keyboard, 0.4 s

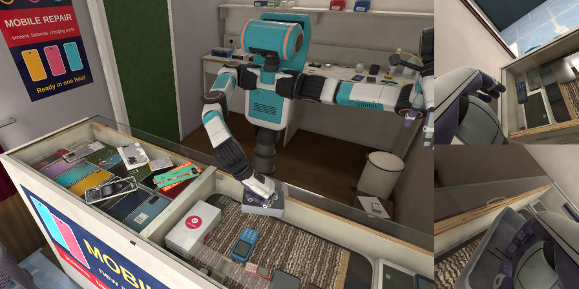R 138 594 572, 0 100 0, 98 0 -19, 0, tips 17 36 104, 19 59 104, 6 35 83, -9 32 78, -18 32 70. L 490 309 529, 0 100 0, 20 0 98, 93, tips 15 10 122, 21 -103 119, 4 -105 123, -13 -106 119, -28 -102 98. Camera 1550, 0 54 84, 100 0 0

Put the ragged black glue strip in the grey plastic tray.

R> r26 s1 thumb 0 4 0 index 0 -5 -1 middle 0 1 2 little 0 0 1
